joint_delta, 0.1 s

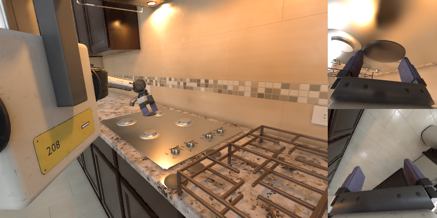R joints 52 100 -36 120 -76 101 -155, 322 -501 1179, 0 0 -100, 0 -100 0, 94. L joints 84 129 -101 106 -69 58 -56, 172 664 1004, 38 -17 -91, 42 91 0, 85. Torso joints 378. Base. Camera 324 -352 1289, -7 96 -26, 100 6 -6

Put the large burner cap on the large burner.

R500499501500500501500500 L510554490470524527427490 B500500500
